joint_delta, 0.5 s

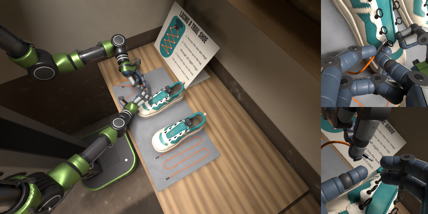R joints -31 -16 82 94 -13 -61, 477 17 121, 92 35 17, 8 -60 80, 15, tips 0 -17 130, 12 15 130, -12 15 131. L joints 5 -1 86 72 -105 41, 471 57 120, 28 -67 -69, -63 -67 39, 0, tips 0 8 146, 12 -6 145, -12 21 97. Torso joints 743. Base. Camera 356 -367 800, 19 36 -91, 88 -47 0

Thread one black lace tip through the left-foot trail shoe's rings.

R514489509500487494500t500500500i500499500m500500500 Lt500497499i500505498m500500500 B500500500
